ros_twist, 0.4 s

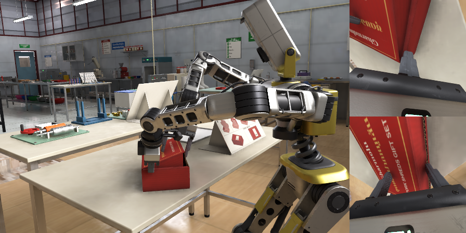R 470 6 110, 29 0 -96, -96 -1 -29, 79. L 561 120 88, 7 -46 -89, 2 89 -46, 0. Base. Camera 551 1050 432, -8 -98 -18, -100 9 -3

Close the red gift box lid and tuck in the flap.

right_twist: {linear: {x: -0.022, y: 0.000, z: -0.017}, angular: {x: 0.00, y: 0.31, z: -0.01}}
right_gripper: {position: 0.091}
left_twist: {linear: {x: 0.000, y: 0.000, z: 0.000}, angular: {x: 0.00, y: 0.00, z: 0.00}}
left_gripper: {position: 0.000}
cmd_vel: {linear: {x: 0.000, y: 0.000}, angular: {z: 0.000}}
